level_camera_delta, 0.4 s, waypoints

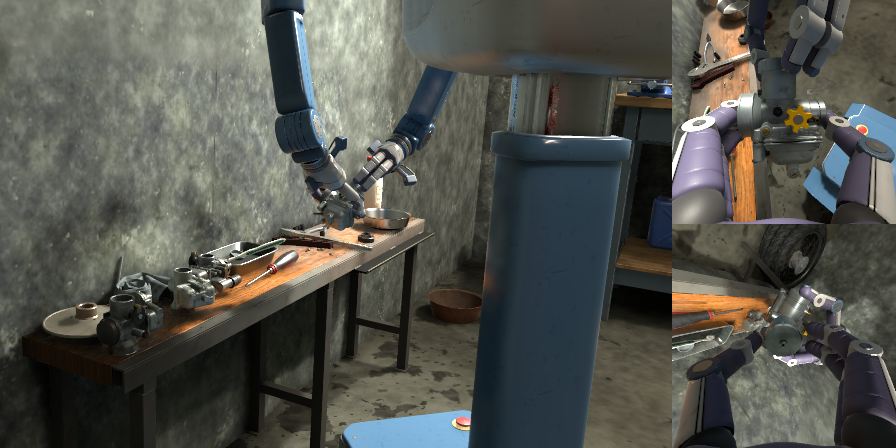R 55 254 1401, -56 48 -67, 35 -60 -72, 48, tips 0 -33 145, 12 32 147, -12 32 146. L 26 279 1358, 36 68 64, 77 16 -61, 65, tips 0 48 145, 12 -34 146, -12 -33 146. Camera 460, 1 23 97, 100 -5 0

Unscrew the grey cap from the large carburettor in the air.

R500500500496503496491t500505500i500495500m500495500 L500499500500500500485t500468494i500518499m500520497
